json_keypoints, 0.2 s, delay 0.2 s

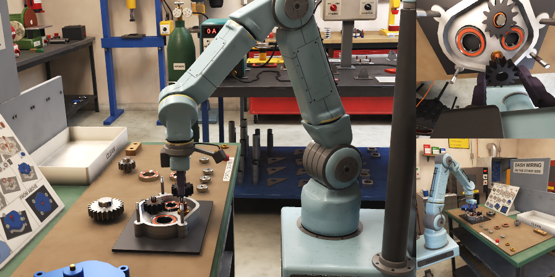R 414 161 107, 1 0 -100, 13 -99 0, 50. Base. Camera 203 1221 563, 13 -95 -30, -99 -13 -3
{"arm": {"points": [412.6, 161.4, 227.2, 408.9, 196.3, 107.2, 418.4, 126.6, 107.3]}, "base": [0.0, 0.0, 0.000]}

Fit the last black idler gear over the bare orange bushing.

{"arm": {"points": [412.6, 161.8, 218.3, 409.7, 191.6, 98.3, 417.8, 131.7, 98.4]}, "base": [0.0, -0.2, 0.000]}
